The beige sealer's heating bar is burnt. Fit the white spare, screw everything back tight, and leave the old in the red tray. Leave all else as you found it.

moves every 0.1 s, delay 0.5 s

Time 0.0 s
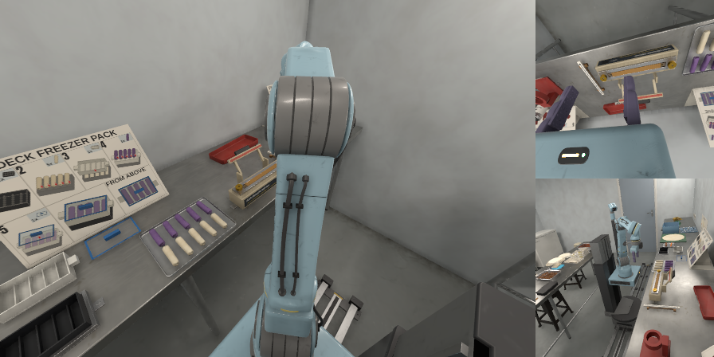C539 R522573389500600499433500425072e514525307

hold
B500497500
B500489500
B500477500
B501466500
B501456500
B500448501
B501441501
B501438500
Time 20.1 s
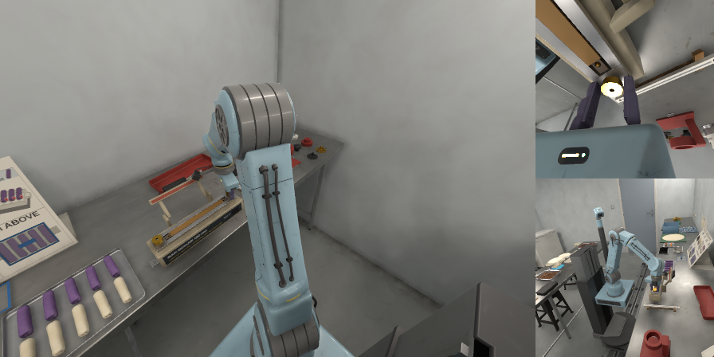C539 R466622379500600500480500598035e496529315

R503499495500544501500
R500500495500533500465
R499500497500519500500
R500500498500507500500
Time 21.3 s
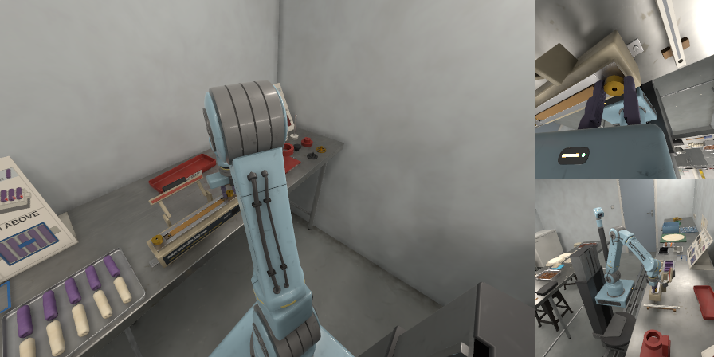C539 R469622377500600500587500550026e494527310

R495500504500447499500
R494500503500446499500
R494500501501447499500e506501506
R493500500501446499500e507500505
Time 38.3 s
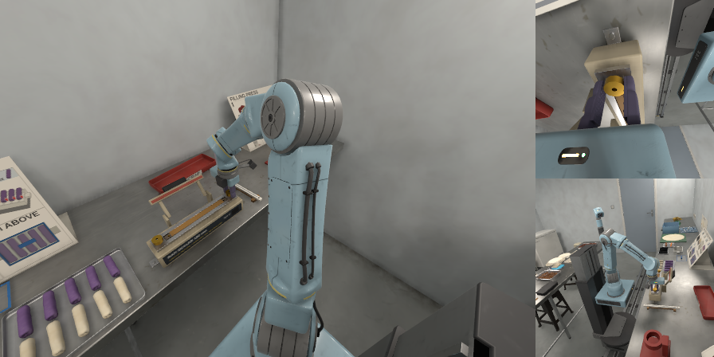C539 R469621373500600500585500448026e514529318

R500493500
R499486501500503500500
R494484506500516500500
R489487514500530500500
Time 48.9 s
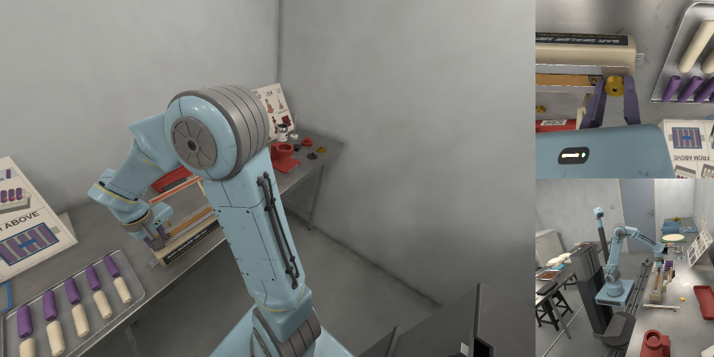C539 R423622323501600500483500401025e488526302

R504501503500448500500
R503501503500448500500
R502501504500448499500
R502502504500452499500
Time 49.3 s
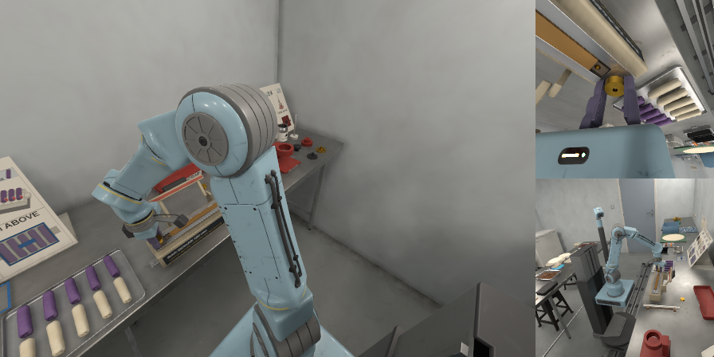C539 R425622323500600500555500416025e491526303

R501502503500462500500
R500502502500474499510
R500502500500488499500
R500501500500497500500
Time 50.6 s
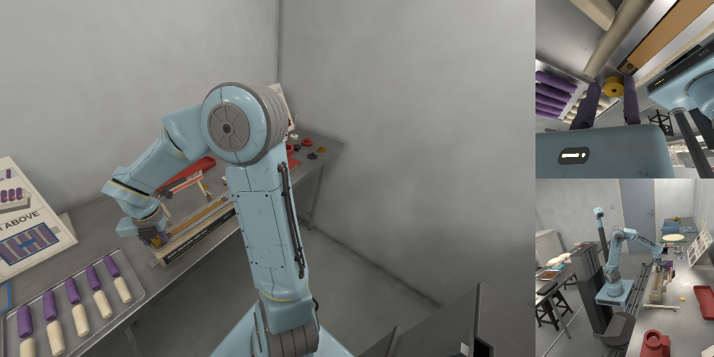C539 R427622326500600500599500511035e494527310

R495499495500551500500
R494500496500550500500
R493500497500551500500
R492500499500551500500
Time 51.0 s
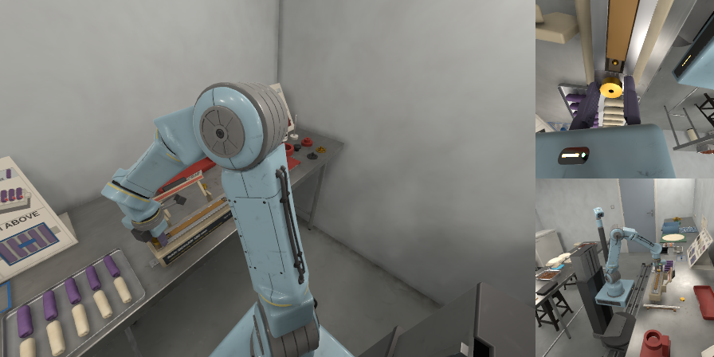C539 R427622324500600500589500454035e492526305

R493500500500550500500
R493500502500551500500
R493500503500553500500
R493500504500554500500
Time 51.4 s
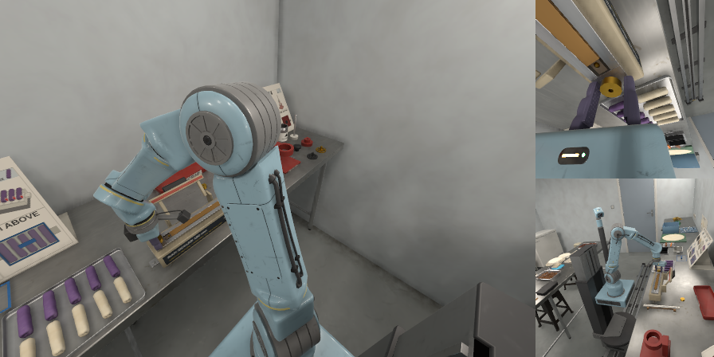C539 R424622322500600500532500405035e490526302

R494500505500553500500
R496500506500553500500
R497500508500553501500
R499499508500553501500
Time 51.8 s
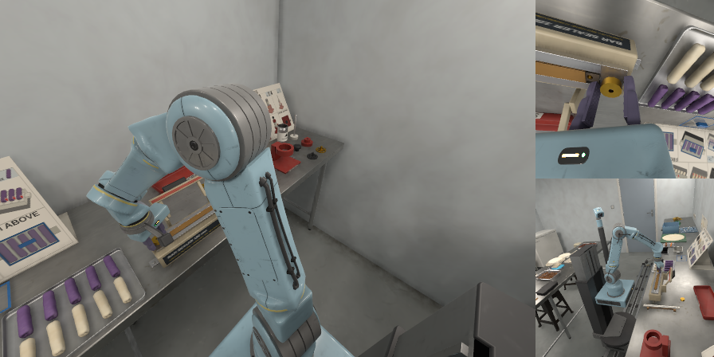C539 R421622322500600500448500415035e487526301

R500500508500554500500
R502500508499556500500
R503500507499555500500
R505499506500556500500
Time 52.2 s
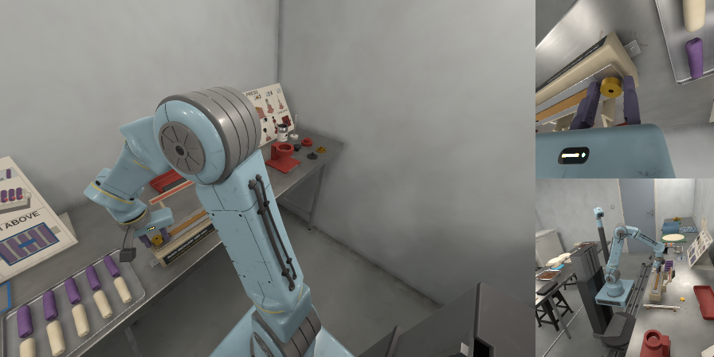C539 R419622324500600500405500468035e484527300

R506500505500555500500e502499498
R507500504500554501500
R507500504500553501500
R507500501500553500500
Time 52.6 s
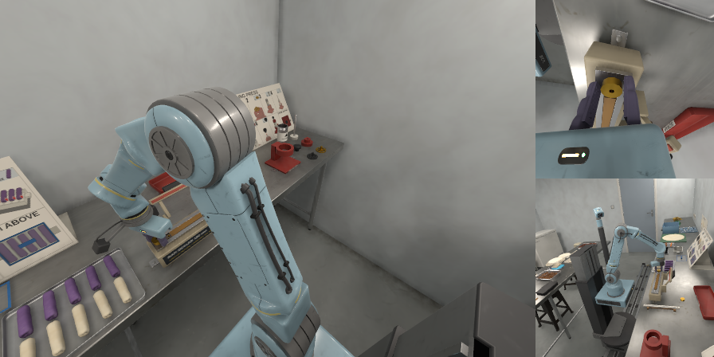C539 R420622328500600499417500556035e482527298

R507500499499546500500
R505500496499536500465
R502500496500523500500
hold
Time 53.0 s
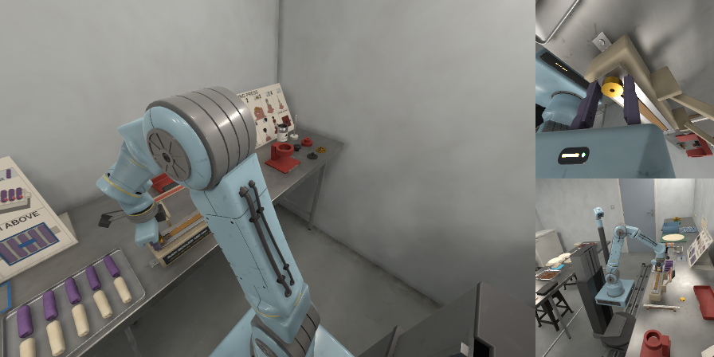C539 R422622330500600500483500599035e483526297

hold
hold
hold
hold
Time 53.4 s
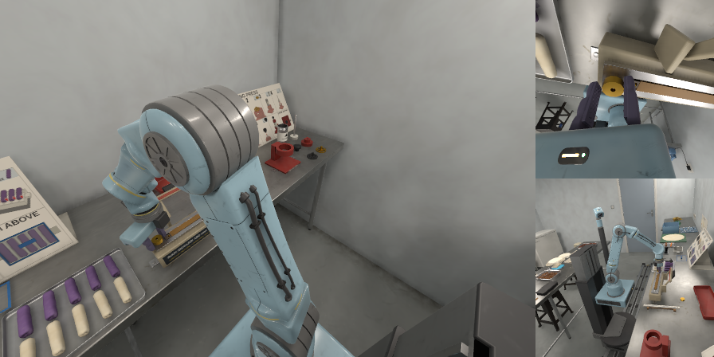C539 R424622329500600500537500593028e484526294

R499500500500490500500
R497500500500475500500
R495500500500461500500
R494500500501452500500
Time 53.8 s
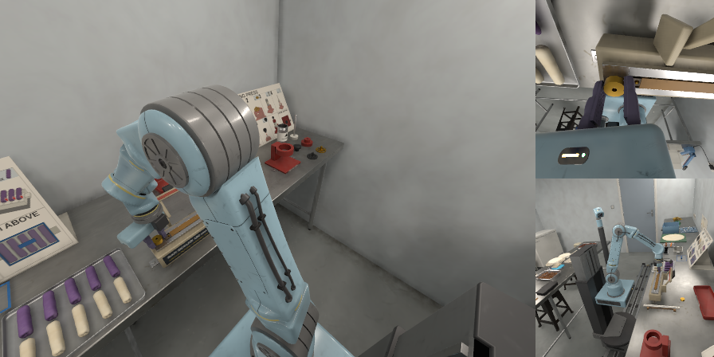C539 R424622329500600500539500592027e484526294

R494500499501447500500
R494500497501446500500
R495500496501447500500
R495500495501447500500
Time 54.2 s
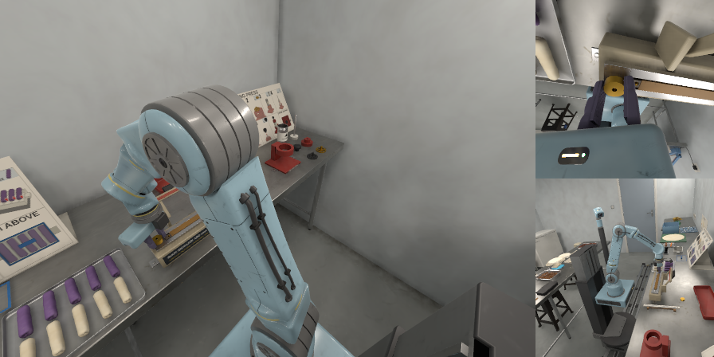C539 R423622329500600500507500600027e484526295

R496500495500447500500
R497500494500446500500
R498500493501446500500e504500506
R500500493501447500500
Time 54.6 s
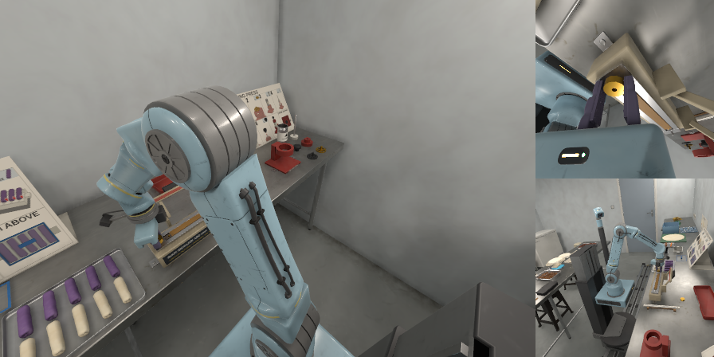C539 R421622328500600500434500575027e483527297

R501500494500448500500
R502501494500446500500
R503501494500446500500
R504501495500448499500
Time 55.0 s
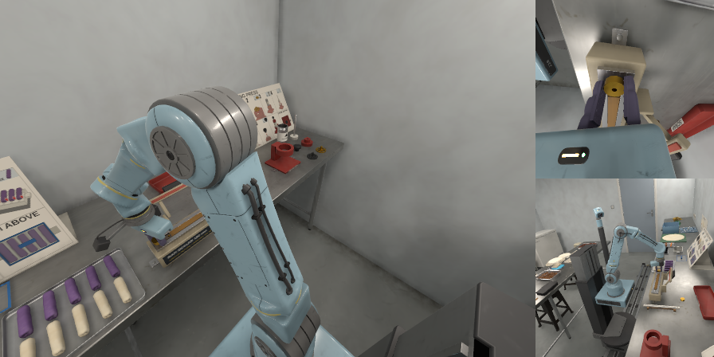C539 R420622326500600500400500505027e484527299

R505501496500449499500
R505501497500449500500
R505501498500449500500
R506501499501449500500
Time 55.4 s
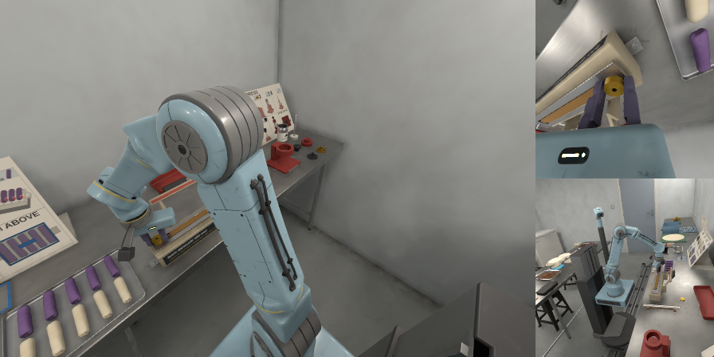C539 R420622324500600500420500439027e486526301

R505501500501449500500e507500506
R505501501500448500500
R505501502500448500500
R504501503500449499500
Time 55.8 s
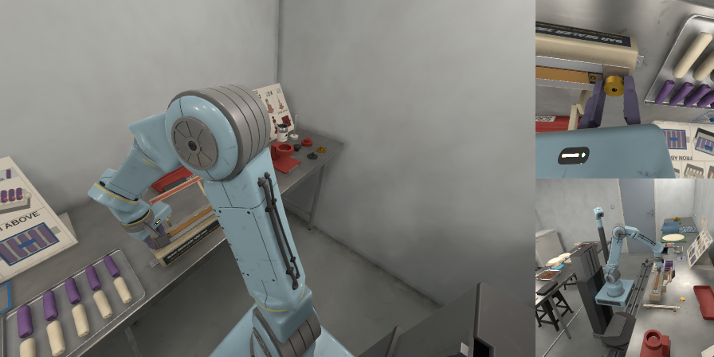C539 R423622323500600499484499401027e488526302

R503501504500449499500
R502502504500448500500
R501502505500449499500
R500502504500457499500
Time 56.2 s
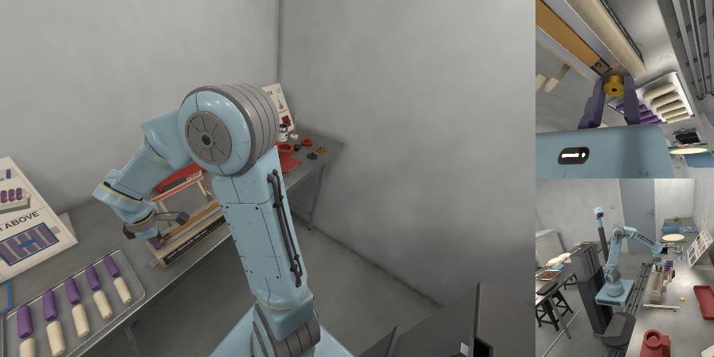C539 R425622323500600500557500418027e491526304

R500502503499468499510
R500502501499483499508
R500502500500494500500
hold
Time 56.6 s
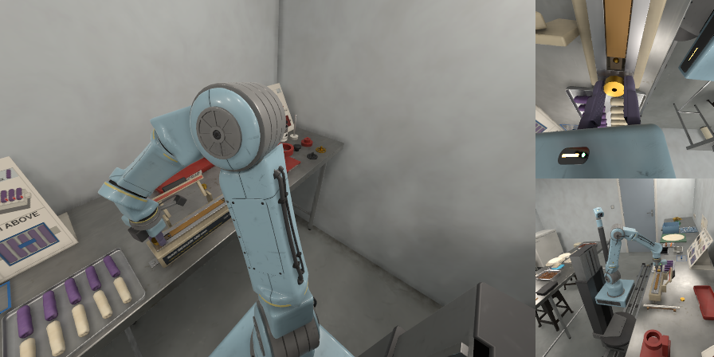C539 R426622325500600501598500480026e493527307

R499500500
hold
hold
R501500498500516500500
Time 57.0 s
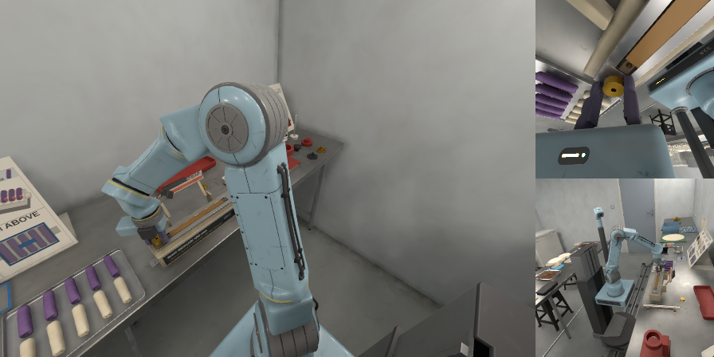C539 R427622327500600500598500520035e494527310

R502500496500532500500
R501499494500543500500
R499500494500549500500
R498500493500551500500
R496500494500551500500
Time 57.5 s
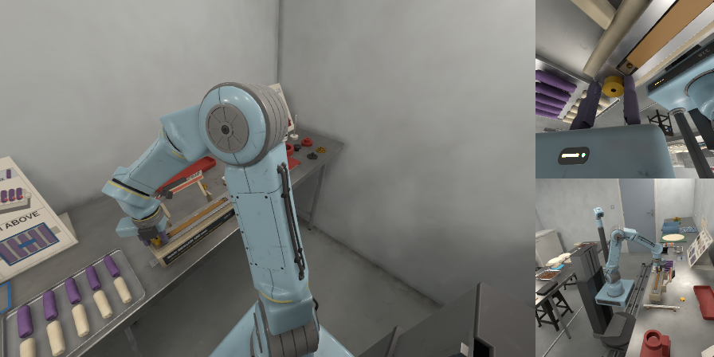C539 R427622326500600500598500517035e494527309

R495500495500550501500
R494500496500551501500
R493499497500551500500
R492499499500551500500
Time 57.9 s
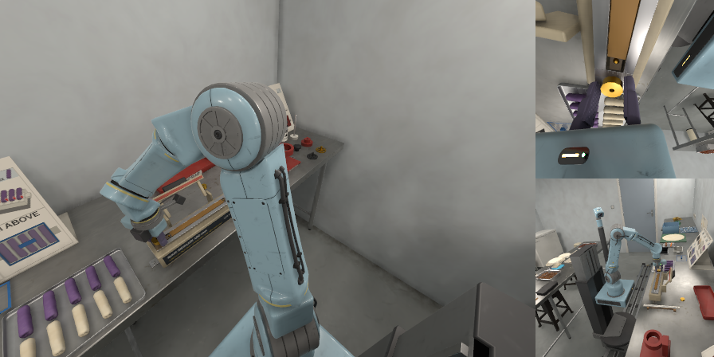C539 R427622324501600500584499445035e492526304

R492500500500551500500
R493500501500550500500
R493500503500551500500
R494500504500551500500
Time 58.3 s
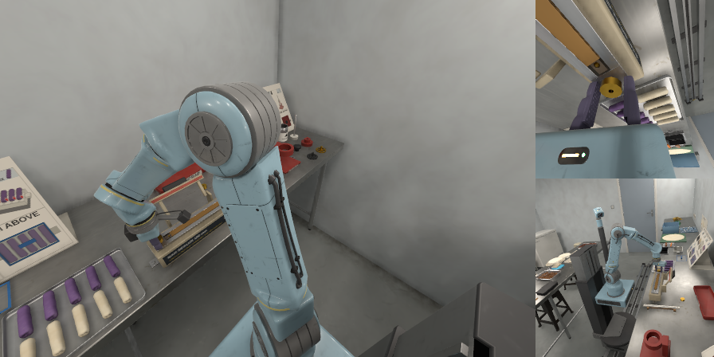C539 R424622322500600500523500403035e490526301

R495500505500551500500
R495500506500553500500
R497500507499553500500
R498500508499554501500e497501501
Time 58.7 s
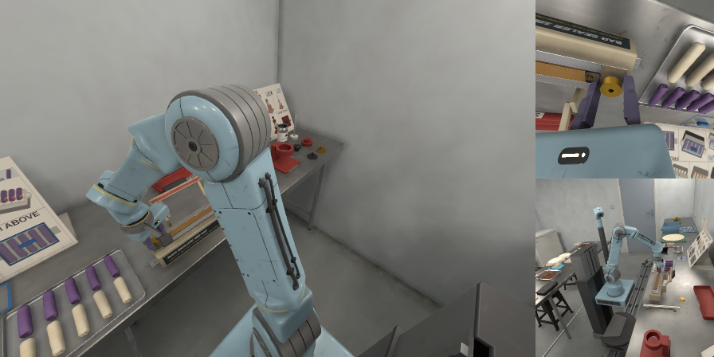C539 R421622322500600500449500414035e487526300

R500500508500554501500e498501500
R502500508500555500500
R503500507500555500500
R504499507500556500500
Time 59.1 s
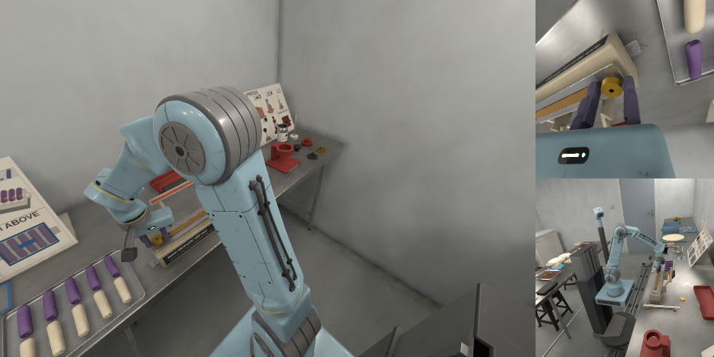C539 R419622324500600500406500466035e484527300

R506500505500554500500
R507500504500554500500
R508500503499553501500
R508500501499553501500
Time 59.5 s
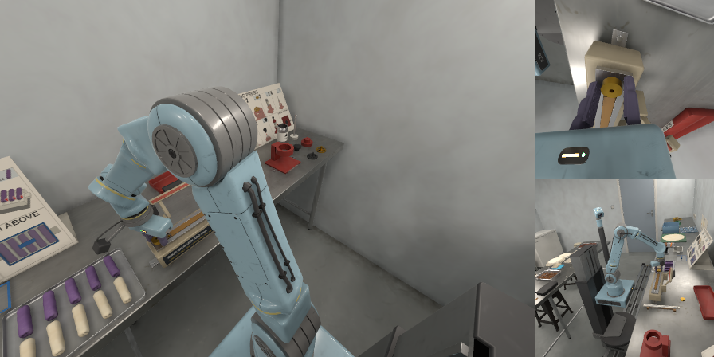C539 R419622328500600500411500545035e483527299

R507500499500548500500
R504500497500537500500
R502500497500524500465
R501500498500511500500
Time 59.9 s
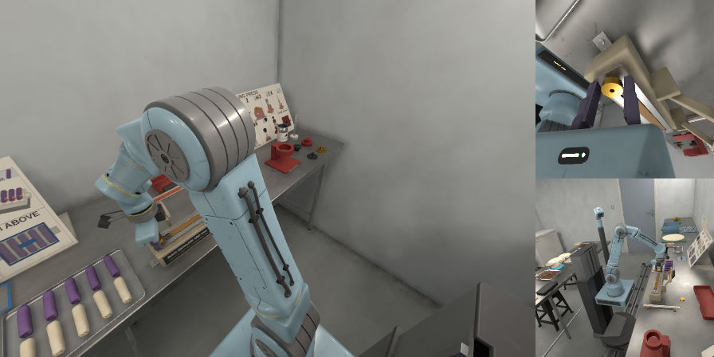C539 R422622330500600500471500596035e483526296

hold
hold
hold
hold
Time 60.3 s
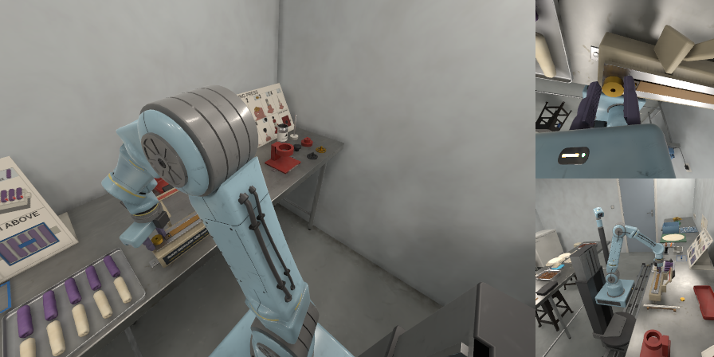C539 R424622329500600500534500594035e484526294

R499500500500491500500
R497500500500476500500
R496500500500463500500
R495500500500454500500
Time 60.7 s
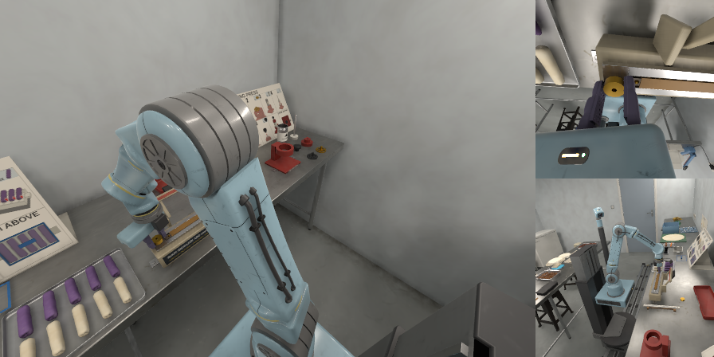C539 R424622329500600500539500592027e484526294

R494500499500447500500
R494500498501447500500
R495500496501447500500
R495500495501446500500e502501507
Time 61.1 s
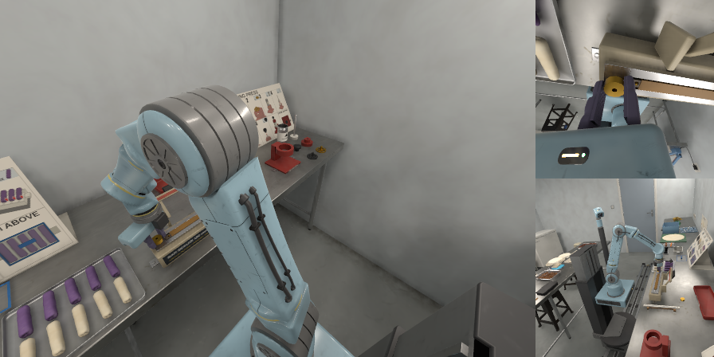C539 R424622329500600500517500599026e484526295

R496500495501447500500
R497500494501447500500
R498500494501447500500
R500500494500447500500
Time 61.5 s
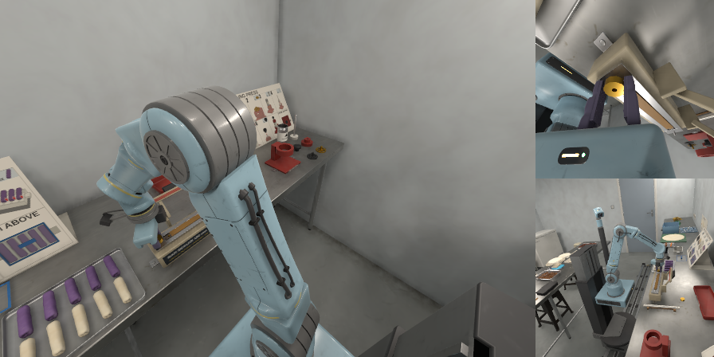C539 R421622329500600500444500583026e483527297

R501500494500447500500
R502500494500446500500
R503500495500447500500
R504500495500447500500
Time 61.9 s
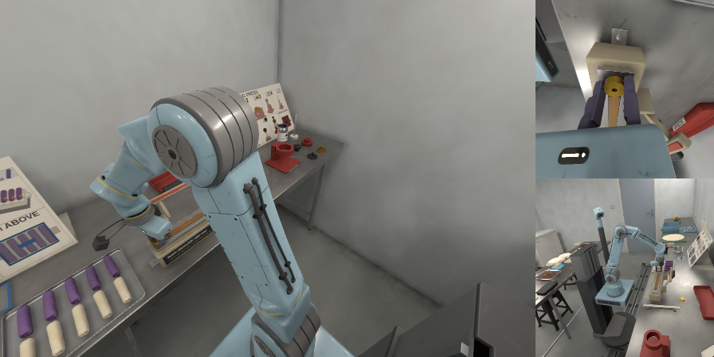C539 R420622326500600500402500517026e484527299

R504501496501448500500
R505501497501448500500e507499505
R505501498500448499500
R505501499500449499500
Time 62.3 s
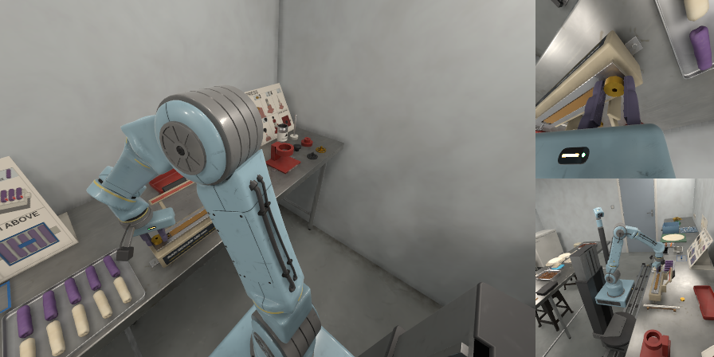C539 R420622324500600499419500442026e486526300

R505501500500449500500
R505501501500449500500
R504501502500449500500
R504501503500450500500
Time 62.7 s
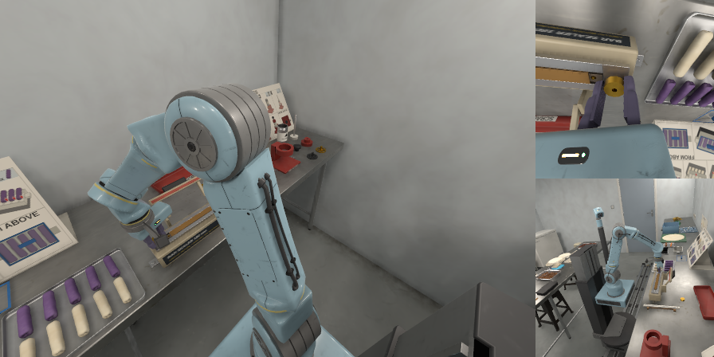C539 R423622323500600500492500400026e489526302

R503501503500449500500
R502501504500447500500
R501501504500448499500e505504514
R500502504500456499500
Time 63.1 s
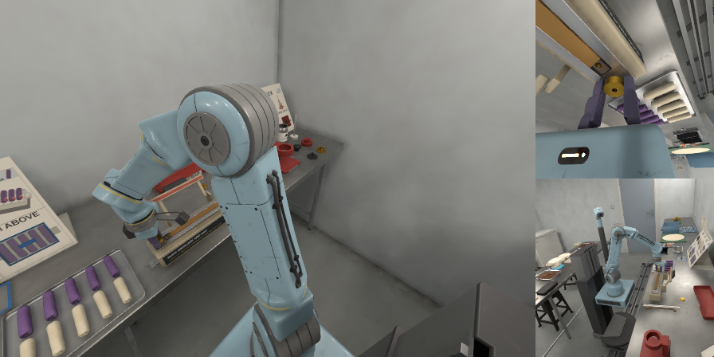C539 R425622324500600500563500422026e491526303

R500502503500467500510
R500502501500482500509
R499501500500493500500
hold
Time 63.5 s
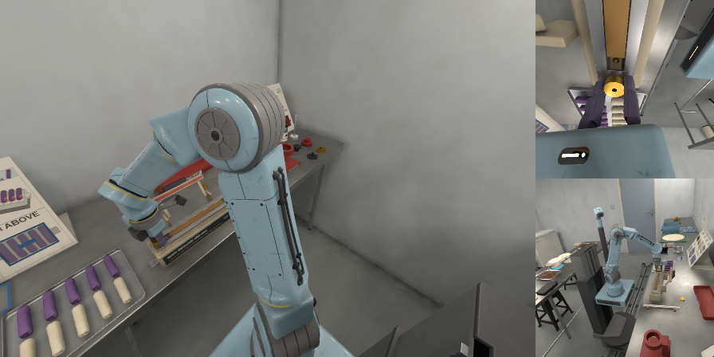C539 R426621325500600500598500479026e493527307

hold
hold
R501500499499516500500
R503500497500532500500
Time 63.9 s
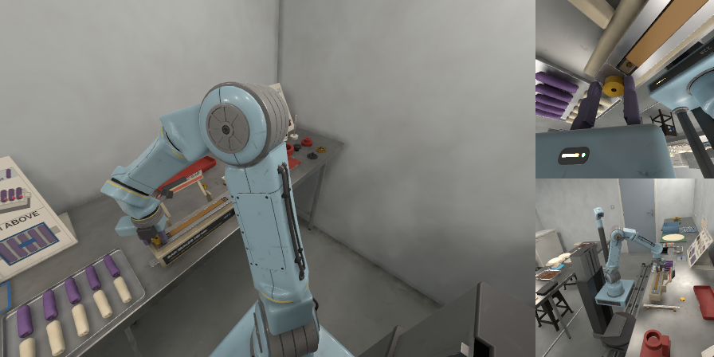C539 R426622326500600501598500519035e494527310

R502500494500543500500
R499499493500549501500
R497500494500551501500
R496500493500551500500
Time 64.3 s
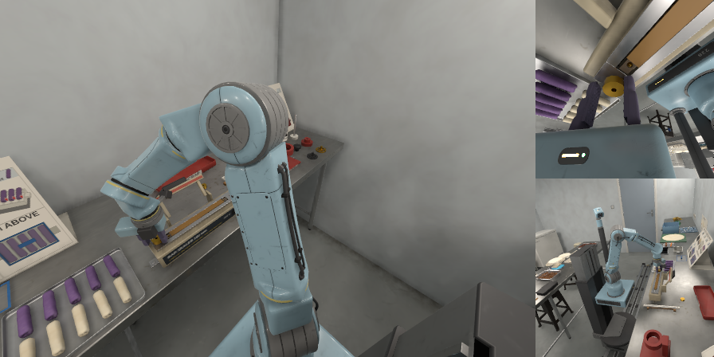C539 R427622326500600500600500504035e494527309

R495500494500551500500
R494499496500551500500
R493499498500550500500
R492500499500550500500
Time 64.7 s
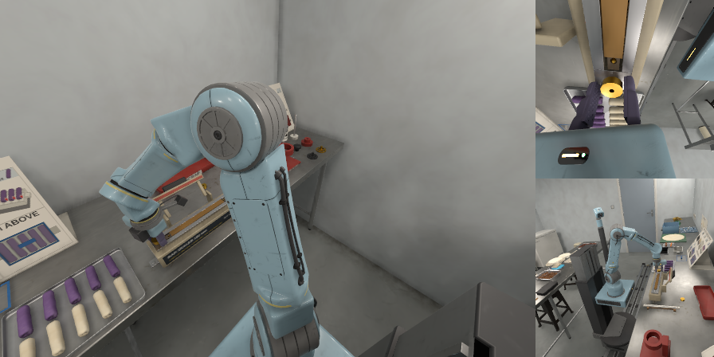C539 R427622324500600500584500445035e493526304

R493500500500550500500
R493500501500551500500
R493500503500550500500
R493500504500552500500
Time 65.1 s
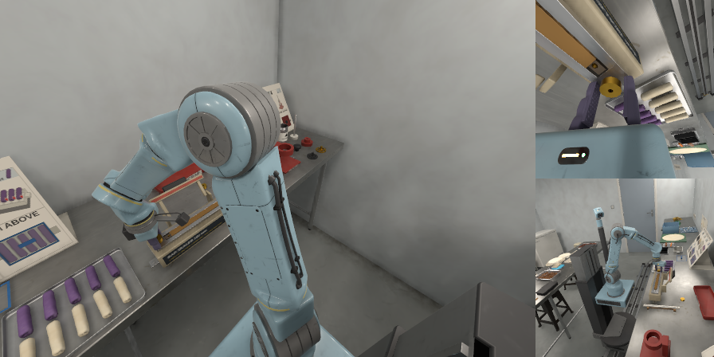C539 R424621322500600500522500402035e490526301

R494500505500553500500
R495500506500553500500
R497500507500552501500
R499500508500554501500
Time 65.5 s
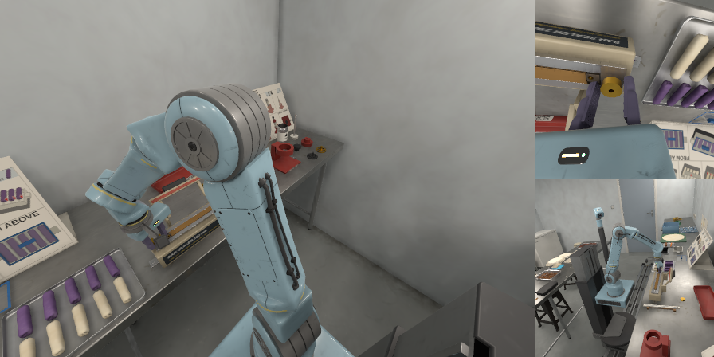C539 R421621322500600500450500414035e487526300

R500500508500554500500
R501500508499555500500
R503500508499556500500
R505499507500556501500
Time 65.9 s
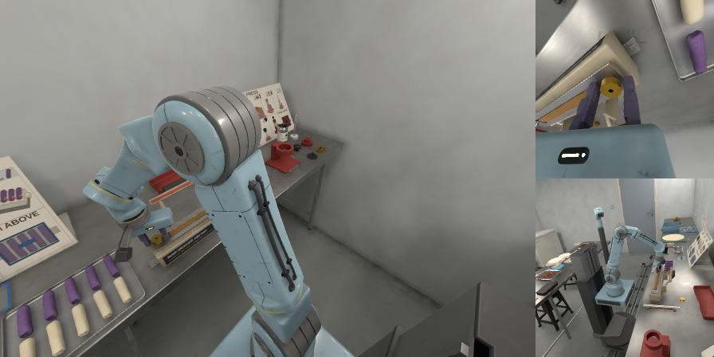C539 R419622325500600500401500485035e484527300

R506500506500555500500
R507500504500554500500
R507500503500553500500
R508500501500553501500
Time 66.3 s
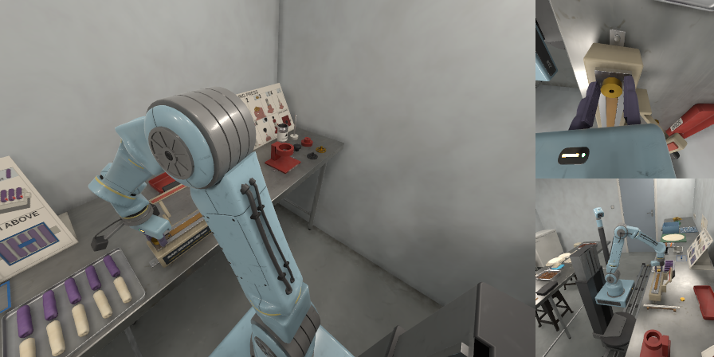C539 R419622328500600499416500554035e483527298

R507500499499547501500
R505500496499537500500
R502500496500524500465
hold
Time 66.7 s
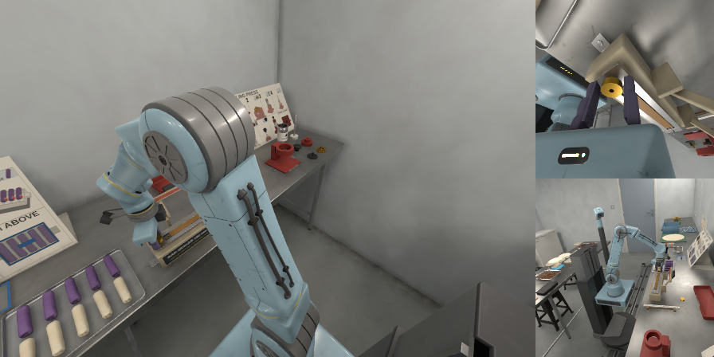C539 R422621330500600500481500598035e483526296

R500500499500502500500
hold
hold
hold
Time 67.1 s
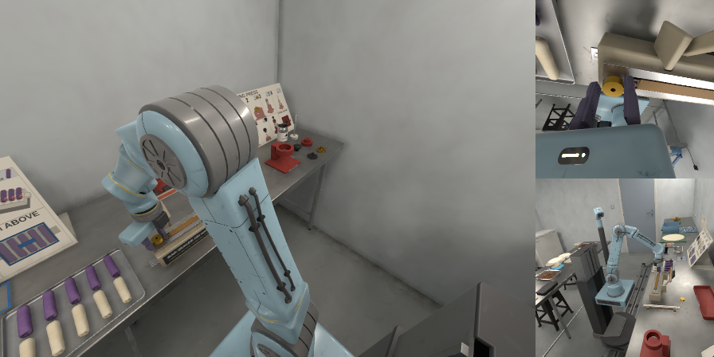C539 R424622329500600500538500592029e484526293

R499500500500491500500
R498500501500477500500
R496500501500463500500e500501508
R495500500500453500500
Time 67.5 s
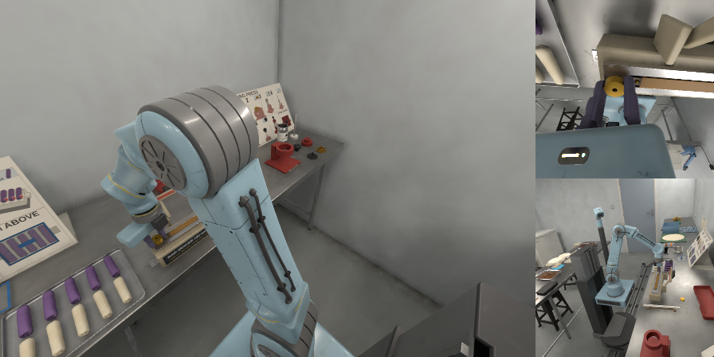C539 R424622329500600500539500592025e484526293

R494500499501448500500
R494500498501446500500
R494500497501446500500
R495500496501447500500
